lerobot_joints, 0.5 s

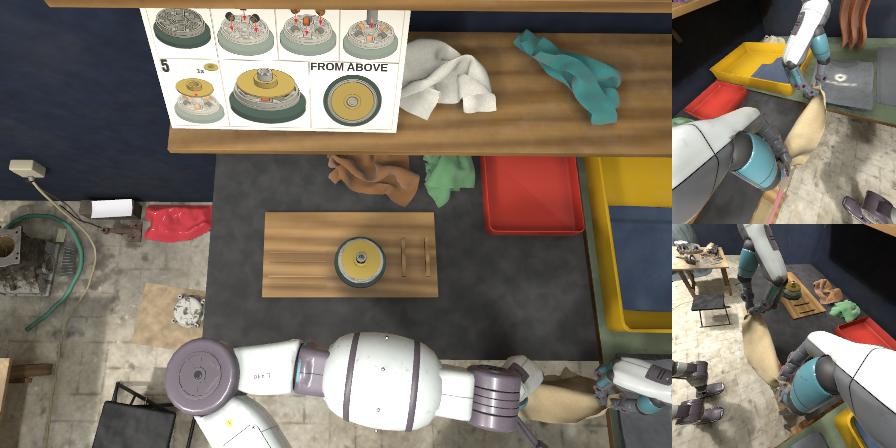R joints 82 64 -53 132 94 -81 13, 469 -178 204, -39 -8 -92, 53 80 -29, 0, tips 22 54 150, 31 71 154, 6 68 152. L joints 104 53 -79 141 78 -72 60, 432 34 209, -38 -8 -92, -78 57 27, 0, tips 22 -56 150, 30 -68 153, 6 -69 152. Torso joints 450. Base. Camera 458 383 1209, 25 5 -97, 19 -98 0
{"right_j1.pos": 82.1, "right_j2.pos": 64.1, "right_j3.pos": -53.4, "right_j4.pos": 131.6, "right_j5.pos": 93.8, "right_j6.pos": -81.0, "right_j7.pos": 13.3, "right_grip.pos": 0, "right_thumb_x.pos": 22.2, "right_thumb_y.pos": 53.6, "right_thumb_z.pos": 150.3, "right_index_x.pos": 30.5, "right_index_y.pos": 71.4, "right_index_z.pos": 153.5, "right_middle_x.pos": 5.6, "right_middle_y.pos": 67.6, "right_middle_z.pos": 152.3, "left_j1.pos": 104.2, "left_j2.pos": 52.9, "left_j3.pos": -79.4, "left_j4.pos": 141.1, "left_j5.pos": 77.5, "left_j6.pos": -71.6, "left_j7.pos": 60.0, "left_grip.pos": 0, "left_thumb_x.pos": 21.6, "left_thumb_y.pos": -55.7, "left_thumb_z.pos": 149.6, "left_index_x.pos": 29.7, "left_index_y.pos": -68.2, "left_index_z.pos": 152.7, "left_middle_x.pos": 6.2, "left_middle_y.pos": -68.6, "left_middle_z.pos": 152.3, "t1.pos": 450.4, "forward.pos": 0.0, "left.pos": 0.0, "turn_left.pos": 0.0}

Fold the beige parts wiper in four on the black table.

{"right_j1.pos": 77.9, "right_j2.pos": 61.6, "right_j3.pos": -54.6, "right_j4.pos": 127.8, "right_j5.pos": 81.7, "right_j6.pos": -72.5, "right_j7.pos": 7.7, "right_grip.pos": 0, "right_thumb_x.pos": 23.8, "right_thumb_y.pos": 65.1, "right_thumb_z.pos": 146.0, "right_index_x.pos": 29.8, "right_index_y.pos": 61.1, "right_index_z.pos": 149.4, "right_middle_x.pos": 5.8, "right_middle_y.pos": 66.6, "right_middle_z.pos": 152.2, "left_j1.pos": 100.8, "left_j2.pos": 53.3, "left_j3.pos": -83.0, "left_j4.pos": 137.6, "left_j5.pos": 62.6, "left_j6.pos": -68.8, "left_j7.pos": 55.4, "left_grip.pos": 0, "left_thumb_x.pos": 23.7, "left_thumb_y.pos": -65.7, "left_thumb_z.pos": 145.6, "left_index_x.pos": 29.2, "left_index_y.pos": -59.4, "left_index_z.pos": 149.3, "left_middle_x.pos": 6.5, "left_middle_y.pos": -66.4, "left_middle_z.pos": 151.3, "t1.pos": 449.7, "forward.pos": 0.0, "left.pos": 0.0, "turn_left.pos": 0.0}
